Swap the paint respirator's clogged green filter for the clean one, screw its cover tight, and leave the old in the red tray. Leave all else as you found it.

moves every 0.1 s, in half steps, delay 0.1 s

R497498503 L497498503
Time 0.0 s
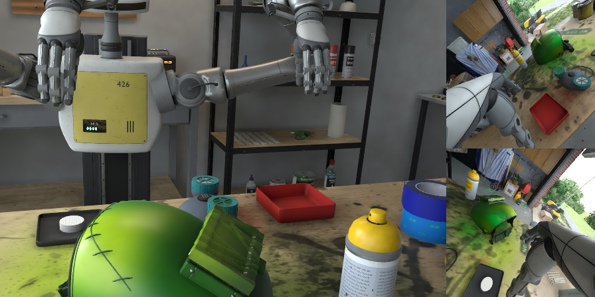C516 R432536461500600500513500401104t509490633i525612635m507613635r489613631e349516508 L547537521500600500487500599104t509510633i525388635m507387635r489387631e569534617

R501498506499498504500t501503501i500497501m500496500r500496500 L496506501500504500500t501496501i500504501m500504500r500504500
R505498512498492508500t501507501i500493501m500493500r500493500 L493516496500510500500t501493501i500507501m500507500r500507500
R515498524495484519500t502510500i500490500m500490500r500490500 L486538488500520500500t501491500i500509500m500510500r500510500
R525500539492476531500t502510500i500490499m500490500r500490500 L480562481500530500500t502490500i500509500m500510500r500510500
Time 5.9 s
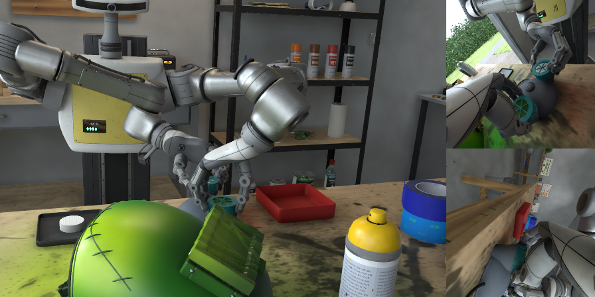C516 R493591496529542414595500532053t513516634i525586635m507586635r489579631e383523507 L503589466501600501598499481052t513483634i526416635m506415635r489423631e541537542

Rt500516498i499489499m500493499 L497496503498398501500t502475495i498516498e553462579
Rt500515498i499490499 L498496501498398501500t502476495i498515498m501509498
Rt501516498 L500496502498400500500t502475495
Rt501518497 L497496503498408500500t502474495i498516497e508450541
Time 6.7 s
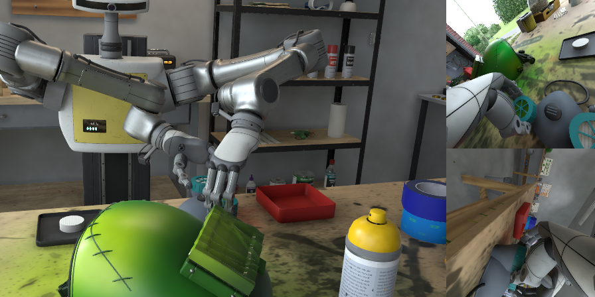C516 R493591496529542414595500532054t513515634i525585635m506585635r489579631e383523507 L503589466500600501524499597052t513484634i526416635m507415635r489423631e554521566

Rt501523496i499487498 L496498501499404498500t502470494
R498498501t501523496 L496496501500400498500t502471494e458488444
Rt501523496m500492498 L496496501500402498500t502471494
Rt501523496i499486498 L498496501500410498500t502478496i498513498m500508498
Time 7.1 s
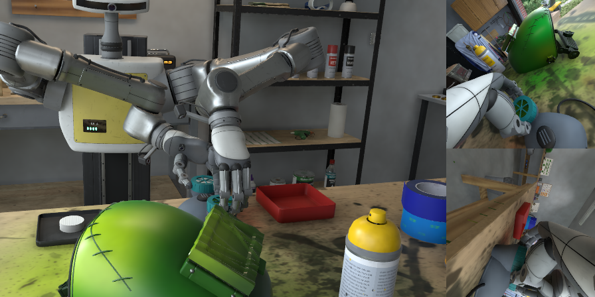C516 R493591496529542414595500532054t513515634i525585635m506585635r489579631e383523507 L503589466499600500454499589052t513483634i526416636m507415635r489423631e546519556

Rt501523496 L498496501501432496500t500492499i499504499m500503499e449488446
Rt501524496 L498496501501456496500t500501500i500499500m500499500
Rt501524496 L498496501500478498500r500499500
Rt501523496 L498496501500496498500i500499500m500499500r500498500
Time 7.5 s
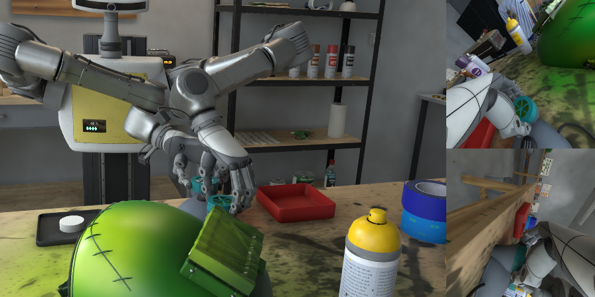C516 R493591496529542414595500532054t513515634i525585635m506585635r489579631e384523507 L503589466500600500421500562054t513485634i526415635m507414635r489423631e540517549

Rt501523496 L498496501500514498500t500500499m500499500r500498500
Rt501523496 L498496501500530498500t500502500i500497500m500497500r500496500
Rt501523496 L500498502500556500500t499506500i500494500m500494500r500492500
Rt501523496 L500498502500582502500t499507500i499493500m500493500r500486500e547514551
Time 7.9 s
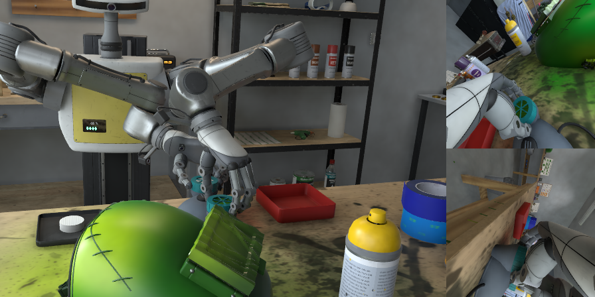C516 R493591496529542414595500532054t513515634i525585635m506585635r489579631e384523507 L503588466500600500427500568058t513487634i526413635m507412635r489420631e541517550

Rt501523496 L499498504500596502500t499504500m500496500
Rt501524496 L497496503500600502500
Rt501523496 L498498501498598501500e531508543
Rt501523496 L500498502498594501500t500499500
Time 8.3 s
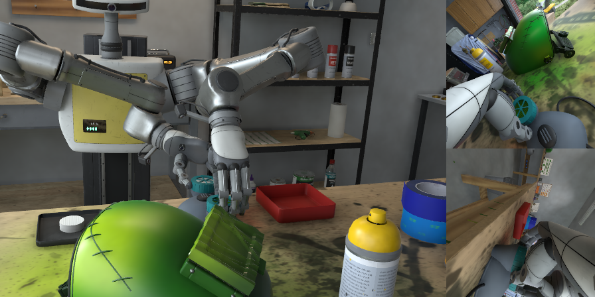C516 R493591496529542414595500532054t513515634i525585635m506585635r489579631e383523507 L503589466501600501485499599070t511493634i525406635m507406635r489406631e551520562

Rt501523496 L500496502500588502500
Rt501523496 L500494500500584502500
Rt501523496 L498496500500584502500e506550477
Rt501523496 L498496501500590502500e503574462
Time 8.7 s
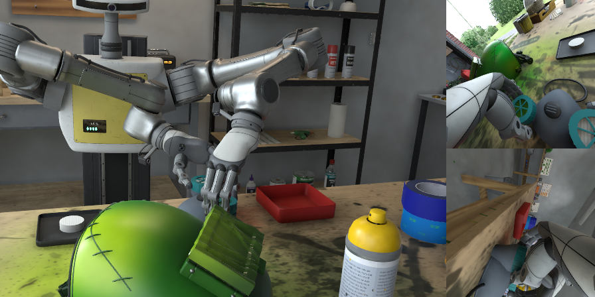C516 R493591496529542414595500532054t513515634i525585635m506585635r489579631e383524507 L503588466501600500557499582070t512492634i525406635m507406635r489406631e554524564

Rt501523496 L500498502501594502500
Rt501524496 L496496501501600502500
Rt501523496 L493498502502602500500
Rt501523496 L493498502502602500500e432536409
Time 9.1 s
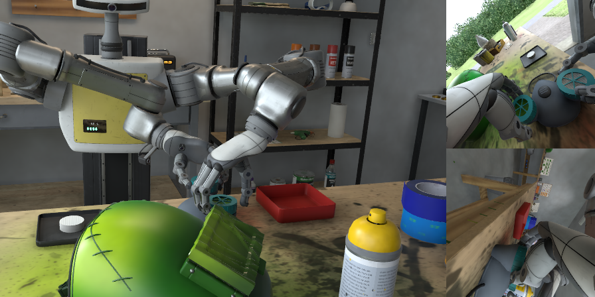C516 R493591496529542414595500531054t513515634i525585635m506585635r489579631e383523507 L503588466501600499594500534070t512492634i525406635m507406635r489406631e552534555

Rt501523496 L495498503502600500500
Rt501523496 L495498503502598500500e409512411
Rt501523496 L495500503502588499500t500498500i500502500m500503500r500502500
Rt501523496 L495496503503564497500t501494500i500506500m500506500r500506500
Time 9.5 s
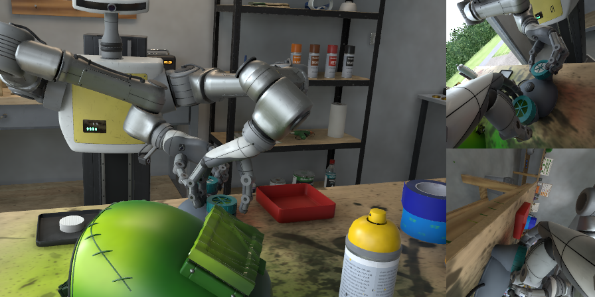C516 R493591496529542414595500531054t513515634i525585635m506585635r489579631e384523507 L503589466499600499588501453069t512492634i525406635m507406635r489406631e533539535

Rt501523496 L497496503503540497500t501491500i500509500m500509500r500509500
Rt501523496 L497498503502518499500t502490500i500510500m500510500r500510500
Rt501524496 Lt501496500i500505500m500501500r500505500
Rt501523496 Lt500492499i499504499m500502499r500504500
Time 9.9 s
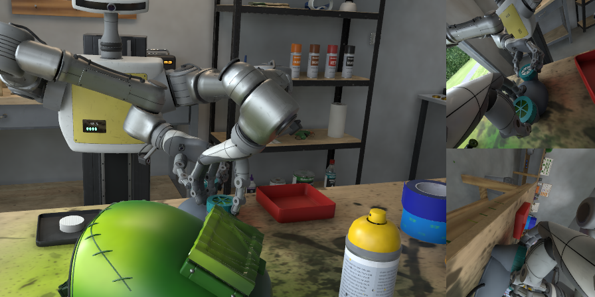C516 R493591496529542414595500532054t513515634i525585635m506585635r489579631e384523507 L503588466499600500574501432055t513485634i525414636m507414636r489415631e528540531

Rt501523496 L497498503500500498500t501477496i499512498m500506498
Rt501523496 L497498503500496498500t503464491i498520496m500512497
Rt500523496 L497498503500484500500t503463490i498521496
Rt500523496 L499498504500464500500t503462489i498523495m500514497r500502500e523494516
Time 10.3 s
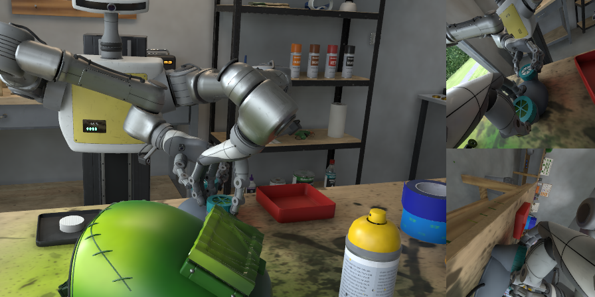C516 R493591496529542414595500532054t513515634i525585635m506585635r489579631e384523507 L503589466500600500575500434052t513483634i525415635m507414635r489419631e529540532

Rt500523496 L499496504500438500500t503462489
Rt500523496 L499496504498416500500t503463489r500502500
Rt500523496 L499496504498404500500t503465490i498522496e576484574
Rt500523496 L499496504500398502500t502467491i498521496m499513497
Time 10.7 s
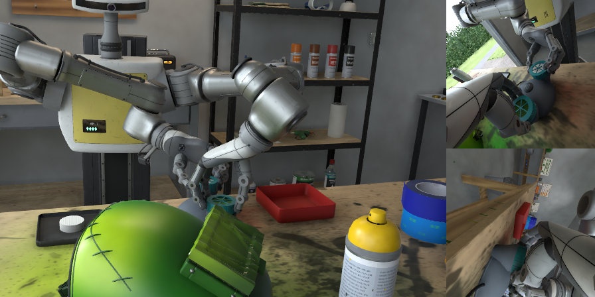C516 R493591496529542414595500532054t513515634i525585635m506585635r489579631e384523507 L503588466501600500595499470051t513482634i526415635m507414635r489421631e539538540

Rt500523496 L497496503498398501500t502470493i498519497m499512498e562468583
Rt500523496 L497498503498398501500t502472493i498518497
Rt500523496 L497498503498400501500t502473494i498517497m500511498
Rt500523496 L498498501498402500500t501474495i498516498m500510498e514444551
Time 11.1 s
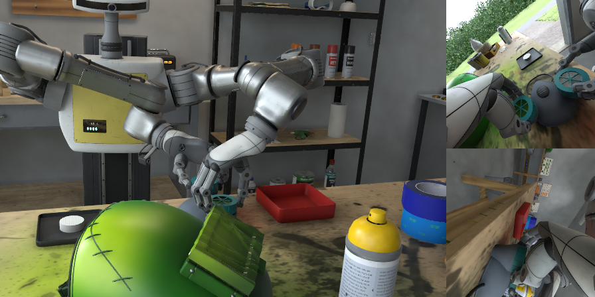C516 R493591496529542414595500532054t513515634i525585635m506585635r489579631e383523507 L503588466501600501590499544052t513482634i526415635m506414635r489421631e552530557

Rt500523496 L498498501498410500500t501475495
Rt500524496 L497498503498416501500t501474495
Rt500524496 L497498503498416500500t502474495i498515498
Rt500524496 L497498503498412500500t502472494i498516497e488490489
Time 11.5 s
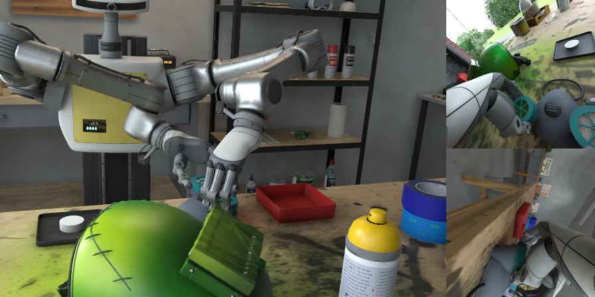C516 R493591496529542414595500532054t513515634i525585635m506585635r489579631e383523507 L503588466500600501533499594052t513483634i526415635m507415635r489421631e554520566

Rt500523496 L495498503499408498500t502469493i498517497m500510498
Rt500523496 L496498501499402498500t502468493i498518497m500511498
Rt500523496 L496498501499400498500t502468492i498519497e453488439
Rt500523496 L496498501500404498500t502467492
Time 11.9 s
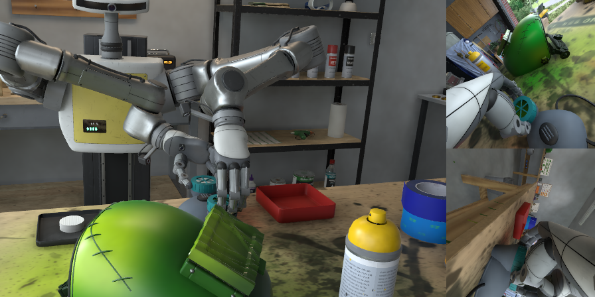C516 R493591496529542414595500532054t513515634i525585635m506585635r489579631e383523507 L503588466499600500464500593052t513483634i525416635m507415635r489421631e548518558

Rt500523496 L496498501500418498500t501482497i499510499m500506499
Rt500523496 L498496501500442498500t500498500i500501500m500501500
Rt500523496 L498496501502466499500t500501500i500499500m500499500r500499500e468492470
Rt500523496 L498498501502484499500
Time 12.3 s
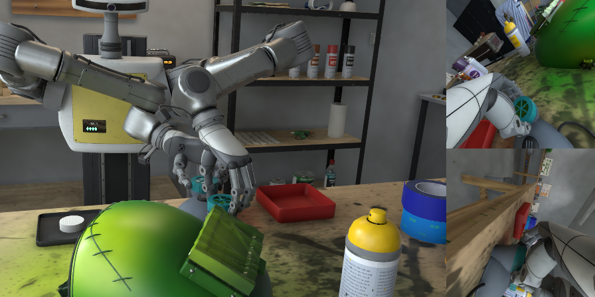C516 R493591496529542414595500532054t513515634i525585635m506585635r489579631e384523507 L503588466499600499423500564053t513484634i525415636m507414636r489421631e541517550

Rt500523496 L497498503500502498500t500500499i500499500m500499500r500498500
Rt500523496 L497498503500520498500t500500499i500499500m500499500r500498500
Rt500523496 L500498502500542500500t499503500i500496500m500495500r500495500
Rt500523496m501492498 L500498502500568500500t499507501i499492500m500492500r500489500
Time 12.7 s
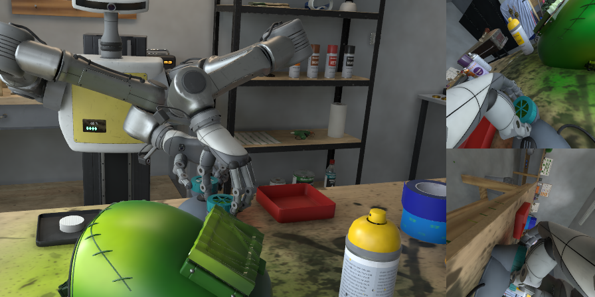C516 R493591496529542414595500532054t513515634i525585635m506585635r489579631e384523507 L503588466500600500426500568057t513486633i526413636m507413636r489419631e542516552

Rt500523496 L499498504500588500500m500494500r500488500e550514556
Rt500523496 L499496504500598500500i500497500m500498500
Rt500523496i498487498m500492499 L497496503500600502500
Rt500523496 L498496501499596504500t500499500e528508538
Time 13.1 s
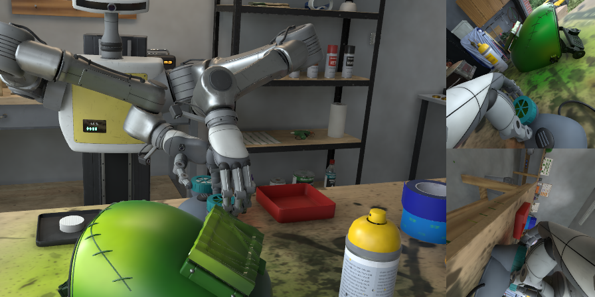C516 R493591496529542414595500532054t513515634i525585635m507585635r489579631e383524507 L503588466501600501483499599071t511493634i525406636m507406636r489407631e552519563

Rt500523496 L500496500499592504500
Rt500522496 L500496500498586501500
Rt500522496 L500496500498582501500e503528486
Rt500522496 L498496500500584502500e505560470
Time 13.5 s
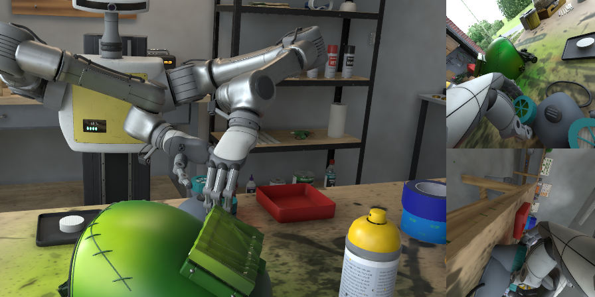C516 R493591496529542414595500532054t513516634i525585635m507585636r489579631e383524507 L503588466501600501542499591070t512492634i525406636m507406636r489406631e553520566

Rt500522496i499487498 L498496501501592502500
Rt500522496 L495498503501598502500
Rt500522496 L493496502501600502500
Rt500522496 L495496503502602500500
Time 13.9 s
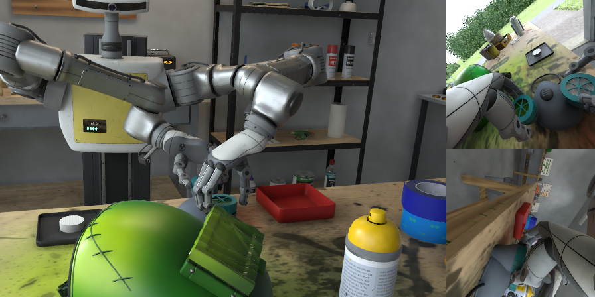C516 R493591496529542414595500532054t513516634i525585635m507585636r489579631e383523507 L503588466501600499593500536070t512492634i525406636m507406636r489406631e550534554

Rt500522496 L495496503502604500500e425534405
Rt500522496 L495498503502600500500
Rt500522496 L496498501502596499500t500502500i500499500e405512417
Rt500522496 L495498503502578499500t500498500i500503500m500504500r500504500
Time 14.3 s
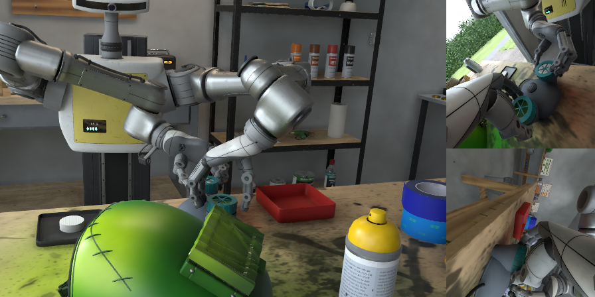C516 R493591496529542414595500532054t513516634i525585635m507585636r489579631e383523507 L503588466499600499595500470070t512492634i525406636m507406636r489406631e540538541

Rt500522496 L493496502502554499500t501495500i500506500m500507500r500507500
Rt500522496 L497498503502530499500t502491500i500509500m500510500r500510500
Rt500522496 Lt502490500i500510500m500505500r500505500
Rt500522496 L497496503500504498500t501491500i500505500m500501500r500505500
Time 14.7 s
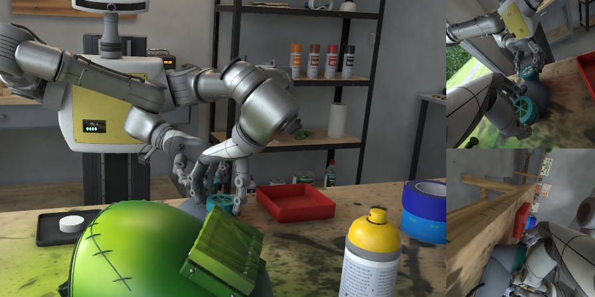C516 R493591496529542414595500532054t513516634i525585635m507585636r489579631e384523507 L503588466499600500574501433056t513486634i525413636m507414636r489415631e528540531

Rt500522496 Lt500495499i499504499m500503499r500505500
Rt500522496 L497498503t501480496i499512498m500508498r500504500
Rt500522496 L497498503500496498500t503467492i498520496m500512497
Rt500522496 L497498503500484500500t503463490i498522496m500513497
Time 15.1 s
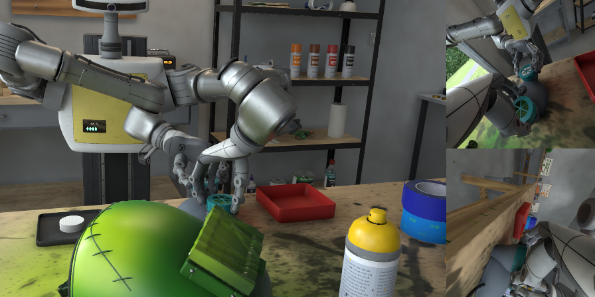C516 R493591496529542414595500532054t513516634i525585635m507585636r489579631e384523507 L503588466499600500573501432053t513484634i525415635m507415635r489420631e527540531

Rt500522497 L497496503500466500500t503462489i498524495m499515497r500501500e521496515
Rt500522497 L499496504498436500500t503462489r500503500
Rt500522496 L499496504498414500500t503463490e571486561
Rt500522496 L501496504500402502500t503466491i498522496m500514497
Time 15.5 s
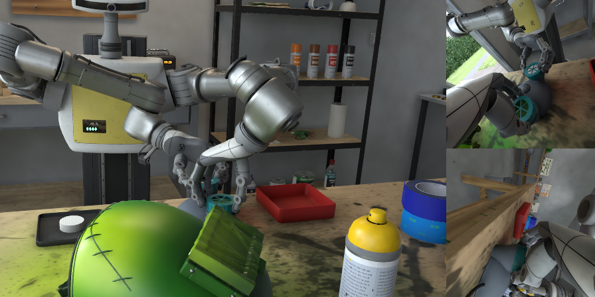C516 R493591496529542414595500532054t513515634i525585635m507585636r489579631e384523507 L503588466501600500592499462051t513482634i526415635m506415635r489422631e538537540

Rt500521497 L499496504500396502500t502469492i498520496m500512497e573474582
Rt500521497 L497496503498394501500t501473494i498517497m500511498
Rt500521497 L497496503498396501500t501476495i498515498m500510498
Rt500521497 L499496504498404501500t501478496i498514498m500509498e530456563
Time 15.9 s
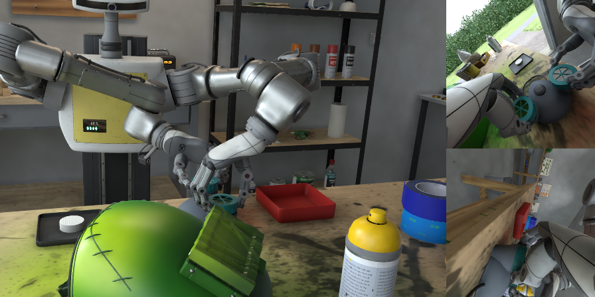C516 R493591496529542414595500532054t513515634i525585635m507585636r489579631e383523507 L503588466501600501593499537052t513483634i526416635m507416635r489423631e552530557

Rt500521497i499488499 L498496501498410500500t501479496e511442548
Rt500521497 L498496501498414500500t501478496
Rt500521497 L497496503498416500500t501475495i499515497
Rt500520497m499492498 L495498505498414500500t502472494i499517497m499510498
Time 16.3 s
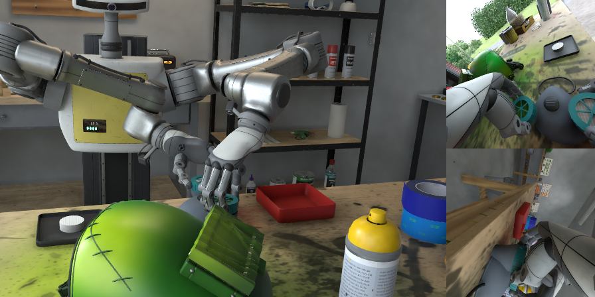C516 R493591496529542414595500532054t513515634i525585636m507585636r489579631e383523507 L503588466500600501550499587052t513484634i525416635m507416635r489423631e553520566

Rt500520497 L495498505498406500500t502471494i498517497m499511498
Rt500519497i499489498 L495496503498400500500t502471493
Rt500520497m500493498 L496496501499396498500t502471494m500511498
Rt500520497 L496496501499398498500t501471494
